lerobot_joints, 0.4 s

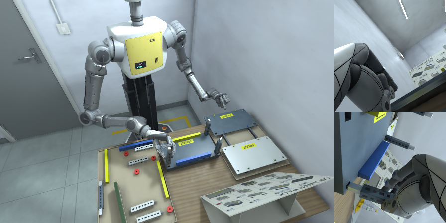R joints 5 30 -38 118 -14 -30 -37, 604 -146 119, 94 -17 -30, 19 98 4, 15, tips 17 41 135, 28 71 138, 7 72 138, -11 43 72. L joints -24 26 -6 94 5 47 19, 451 397 45, 93 -24 -26, -25 7 -96, 0, tips 22 -47 87, 18 -52 135, 7 -47 80, -11 -44 71. Torso joints 826. Base. Camera 1001 -354 871, -62 34 -71, 50 87 -2
{"right_j1.pos": 4.9, "right_j2.pos": 30.0, "right_j3.pos": -37.9, "right_j4.pos": 117.6, "right_j5.pos": -13.5, "right_j6.pos": -29.9, "right_j7.pos": -36.8, "right_grip.pos": 14, "right_thumb_x.pos": 16.8, "right_thumb_y.pos": 40.6, "right_thumb_z.pos": 134.8, "right_index_x.pos": 27.7, "right_index_y.pos": 70.5, "right_index_z.pos": 138.5, "right_middle_x.pos": 7.2, "right_middle_y.pos": 72.3, "right_middle_z.pos": 138.4, "right_ring_x.pos": -10.7, "right_ring_y.pos": 43.4, "right_ring_z.pos": 71.9, "left_j1.pos": -24.3, "left_j2.pos": 25.7, "left_j3.pos": -6.2, "left_j4.pos": 93.6, "left_j5.pos": 5.4, "left_j6.pos": 46.6, "left_j7.pos": 18.5, "left_grip.pos": 0, "left_thumb_x.pos": 22.4, "left_thumb_y.pos": -47.5, "left_thumb_z.pos": 86.9, "left_index_x.pos": 18.5, "left_index_y.pos": -52.1, "left_index_z.pos": 134.6, "left_middle_x.pos": 6.5, "left_middle_y.pos": -47.2, "left_middle_z.pos": 80.2, "left_ring_x.pos": -10.8, "left_ring_y.pos": -43.6, "left_ring_z.pos": 71.4, "t1.pos": 825.8, "forward.pos": 0.0, "left.pos": 0.0, "turn_left.pos": 0.0}

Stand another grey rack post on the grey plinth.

{"right_j1.pos": 4.7, "right_j2.pos": 32.4, "right_j3.pos": -37.3, "right_j4.pos": 116.5, "right_j5.pos": -10.4, "right_j6.pos": -23.5, "right_j7.pos": -36.0, "right_grip.pos": 0, "right_thumb_x.pos": 21.3, "right_thumb_y.pos": 60.5, "right_thumb_z.pos": 127.5, "right_index_x.pos": 25.4, "right_index_y.pos": 59.0, "right_index_z.pos": 135.7, "right_middle_x.pos": 6.8, "right_middle_y.pos": 65.8, "right_middle_z.pos": 136.4, "right_ring_x.pos": -10.6, "right_ring_y.pos": 43.3, "right_ring_z.pos": 72.0, "left_j1.pos": -24.3, "left_j2.pos": 25.7, "left_j3.pos": -6.2, "left_j4.pos": 93.6, "left_j5.pos": 5.4, "left_j6.pos": 46.6, "left_j7.pos": 18.5, "left_grip.pos": 0, "left_thumb_x.pos": 22.9, "left_thumb_y.pos": -47.5, "left_thumb_z.pos": 87.0, "left_index_x.pos": 18.7, "left_index_y.pos": -52.4, "left_index_z.pos": 134.7, "left_middle_x.pos": 6.5, "left_middle_y.pos": -46.5, "left_middle_z.pos": 80.9, "left_ring_x.pos": -10.8, "left_ring_y.pos": -43.7, "left_ring_z.pos": 71.5, "t1.pos": 825.8, "forward.pos": 0.1, "left.pos": -0.1, "turn_left.pos": 0.0}
